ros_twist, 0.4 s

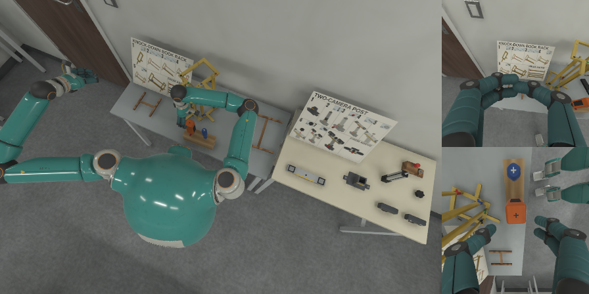R 379 27 262, -1 0 -100, -98 20 0, 64, tips 0 -41 145, 12 40 146, -12 39 146. L 417 415 496, 80 -15 -58, -19 -98 0, 0, tips 0 5 129, 12 -4 130, -12 -3 130. Base. Camera -107 -221 1295, 33 4 -94, 15 -99 1

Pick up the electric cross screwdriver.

right_twist: {linear: {x: -0.007, y: -0.021, z: -0.035}, angular: {x: 0.00, y: -0.03, z: -0.02}}
right_gripper: {position: 0.057}
right_thumb: {thumb_x: 0.000, thumb_y: 0.013, thumb_z: 0.000}
right_index: {index_x: 0.000, index_y: -0.011, index_z: 0.000}
right_middle: {middle_x: 0.000, middle_y: -0.011, middle_z: 0.000}
left_twist: {linear: {x: 0.000, y: 0.000, z: 0.000}, angular: {x: 0.00, y: 0.00, z: 0.00}}
left_gripper: {position: 0.000}
left_thumb: {thumb_x: 0.000, thumb_y: 0.000, thumb_z: 0.000}
left_index: {index_x: 0.000, index_y: 0.000, index_z: 0.000}
left_middle: {middle_x: 0.000, middle_y: 0.000, middle_z: 0.000}
cmd_vel: {linear: {x: 0.000, y: 0.000}, angular: {z: 0.000}}
